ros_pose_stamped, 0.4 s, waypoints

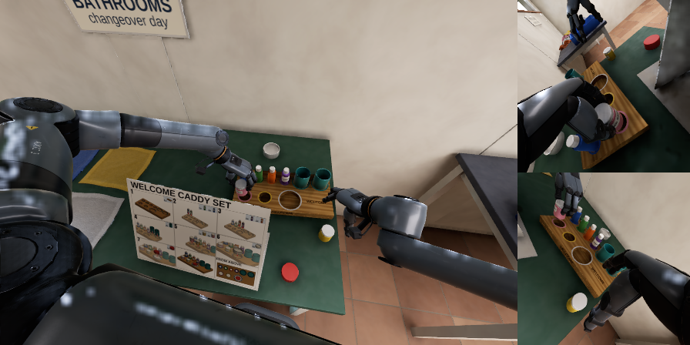R 461 -132 165, 1 0 -100, 84 54 1, 96, tips 17 -13 122, 29 106 123, 6 107 125, -13 40 67. L 520 203 105, -1 0 -100, -13 99 0, 36, tips 17 -19 124, 26 -72 125, 6 -71 124, -14 -43 56. Base. Head 16 52. Camera 122 21 734, 59 17 -79, 28 -96 0
right_pose: {position: {x: 0.4607, y: -0.1321, z: 0.1650}, orientation: {x: 0.479, y: 0.878, z: 0.003, w: 0.001}}
right_gripper: {position: 0.0960}
right_thumb: {thumb_x: 0.0169, thumb_y: -0.0130, thumb_z: 0.1218}
right_index: {index_x: 0.0291, index_y: 0.1060, index_z: 0.1235}
right_middle: {middle_x: 0.0056, middle_y: 0.1070, middle_z: 0.1246}
right_ring: {ring_x: -0.0131, ring_y: 0.0403, ring_z: 0.0668}
left_pose: {position: {x: 0.5195, y: 0.2025, z: 0.1045}, orientation: {x: 0.065, y: -0.998, z: -0.001, w: 0.006}}
left_gripper: {position: 0.0364}
left_thumb: {thumb_x: 0.0168, thumb_y: -0.0186, thumb_z: 0.1237}
left_index: {index_x: 0.0258, index_y: -0.0721, index_z: 0.1247}
left_middle: {middle_x: 0.0056, middle_y: -0.0708, middle_z: 0.1243}
left_ring: {ring_x: -0.0136, ring_y: -0.0431, ring_z: 0.0561}
base: {forward: 0.0000, left: 0.0000, turn_left: 0.000}
head: {pan: 0.282, tilt: 0.907}

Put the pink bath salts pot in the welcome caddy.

right_pose: {position: {x: 0.4609, y: -0.1322, z: 0.1652}, orientation: {x: 0.479, y: 0.878, z: 0.003, w: 0.001}}
right_thumb: {thumb_x: 0.0168, thumb_y: -0.0127, thumb_z: 0.1219}
right_index: {index_x: 0.0291, index_y: 0.1059, index_z: 0.1235}
right_ring: {ring_x: -0.0135, ring_y: 0.0401, ring_z: 0.0674}
left_pose: {position: {x: 0.5190, y: 0.1950, z: 0.0818}, orientation: {x: 0.065, y: -0.998, z: -0.001, w: 0.006}}
left_gripper: {position: 0.0216}
left_thumb: {thumb_x: 0.0181, thumb_y: -0.0307, thumb_z: 0.1217}
left_index: {index_x: 0.0258, index_y: -0.0662, index_z: 0.1238}
left_middle: {middle_x: 0.0056, middle_y: -0.0651, middle_z: 0.1225}
left_ring: {ring_x: -0.0134, ring_y: -0.0426, ring_z: 0.0564}
